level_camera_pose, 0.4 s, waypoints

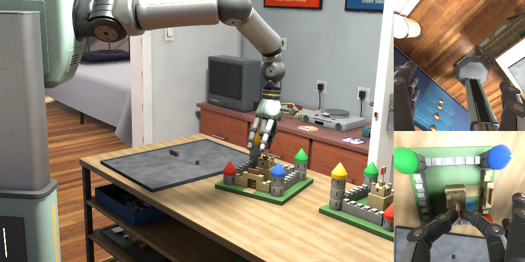R 231 468 1572, -5 99 -9, -54 -10 -84, 0, tips 0 -11 144, 23 86 142, 0 7 146, -23 78 145. L -683 189 1934, 0 100 0, 99 0 -11, 126, tips 0 76 145, 23 -74 147, 0 -74 147, -23 -74 147. Base. Camera 613, 0 26 96, 100 -1 0
R558617643495599491446490416000t500500500i500500500m500500500r500500500 L329547734500600500599500489126t500500500i500500500m500500500r500500500 B500500500

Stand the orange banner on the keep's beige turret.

R558618643495599491446490416000t500519490i500501500m500471482r500499500
